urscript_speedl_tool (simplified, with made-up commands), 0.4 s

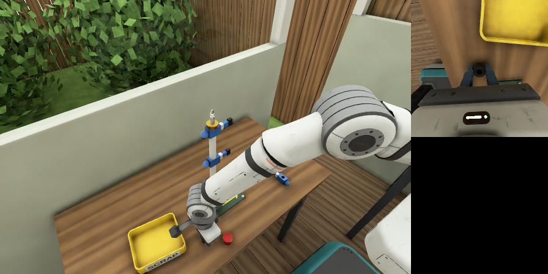R -25 725 299, 1 100 0, -58 0 81, 27. Camera 751, -2 68 73, 100 3 0

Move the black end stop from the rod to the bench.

speedl(in_tool([0.001, 0.000, 0.023, 0.00, 0.00, -0.01]), a=5)
rq_move(255)
